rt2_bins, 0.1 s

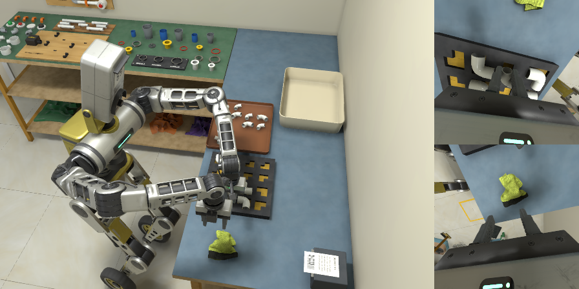R 533 -110 184, 0 0 -100, 97 26 0, 55. L 503 83 58, 0 0 -100, -95 -30 0, 21. Base. Camera 855 -704 1292, -31 61 -73, 90 44 -2

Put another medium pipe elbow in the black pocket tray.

0 128 128 128 128 128 128 128 128 128 124 128 128 128 255 128 128 128
